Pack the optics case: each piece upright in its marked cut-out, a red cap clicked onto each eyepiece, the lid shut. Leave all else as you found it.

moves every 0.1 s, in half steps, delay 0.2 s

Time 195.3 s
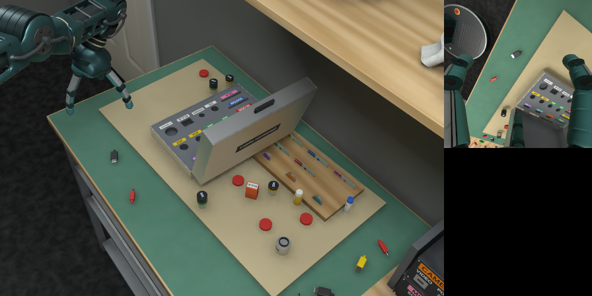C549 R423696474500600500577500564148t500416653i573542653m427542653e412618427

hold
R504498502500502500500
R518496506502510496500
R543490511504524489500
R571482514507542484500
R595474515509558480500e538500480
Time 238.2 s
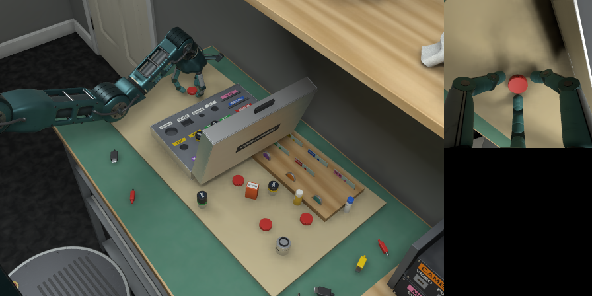C549 R479750543501600500461500408046t500469652i527516652m473515653e425712484

hold
Rt500504500i496498500m504497500
R500498500
Rt500504500i496498500m505497500
Rt500504500i496497500m505497500
Rt500504500i496498500m505497500
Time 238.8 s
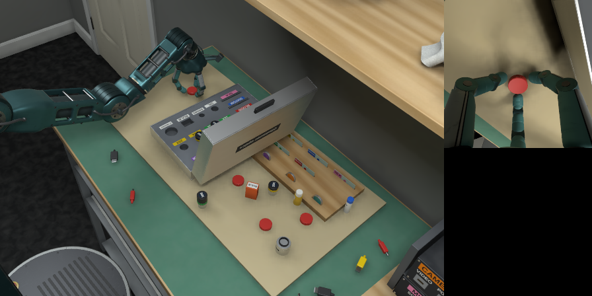C549 R479749543501600500461500408038t500473652i524514652m477513653e425712484

R500496500t500504500i496497500m505497500
R502480496501502502500t500504500i495497500m502499500
R505464489t500503499i495497498m505497498
R516452471502502506500t500507497i490494495m510494495
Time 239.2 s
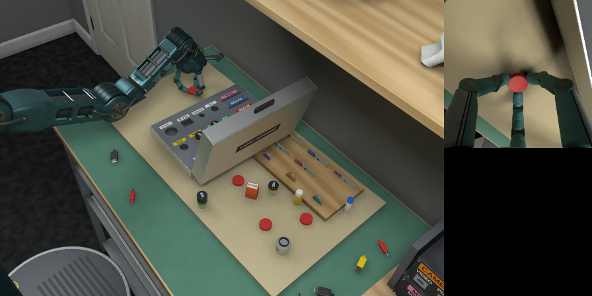C549 R479748543500600500460500408030t500476653i521512653m480511653e426711484

R529450447503504510500t500510495i486492492m515491492
R543448423501508512500
R549450406500512510500m513492493
R552450397500516507500
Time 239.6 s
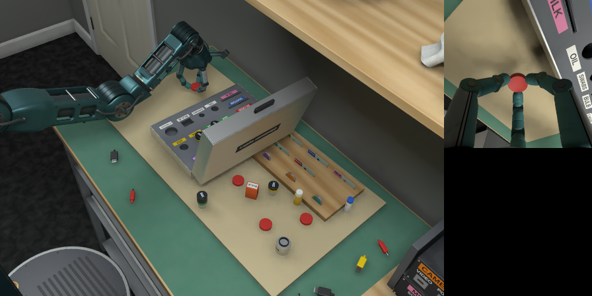C549 R484738534495600502457499410028t500477652i519511652m482510652e432708480

R547458390498518504500i488493494
R541464385497520500500
R535470384497520495500
R527484390496520491500
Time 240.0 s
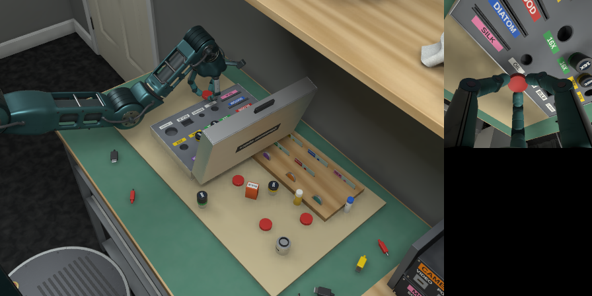C549 R494729511492600502446498416028t500477652i520511652m482510652e439707469

R519496403496520491500
R510514431497516492500
R505526459498510494500
R503524483498504497500
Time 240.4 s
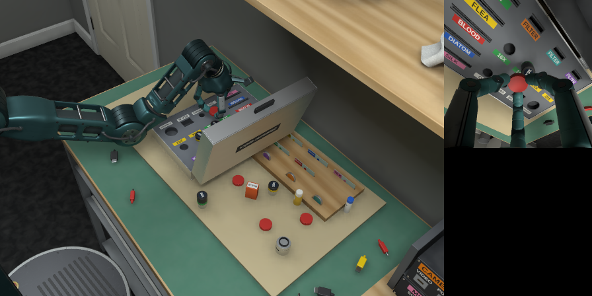C549 R498728492499600501435500424028t500477652i520511652m482510652e440713460

hold
hold
hold
R497506502t500513495i484490492m516490492
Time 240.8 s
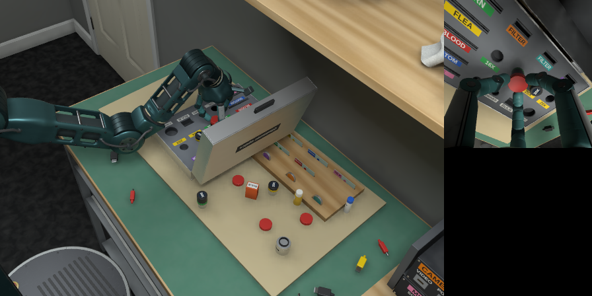C549 R499731489500600500434500425028t500477652i520511652m482510652e439715458

R496512501t500522489i473484483m526484483
R496514501t500527484i467480475m533481475
R498512501t500524486i470482477m530483476
R500512500t500511495i482490488m518490487
R500514500t500489507i507504506m493504506
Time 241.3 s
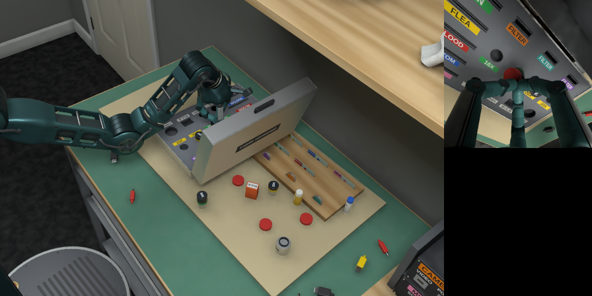C549 R498732490501600500434501425000t500492645i506504645m495503645e438717458

R500520500t500490506i505503505m495503505
R500528500t500492504i504502503
R500528500
R500532500
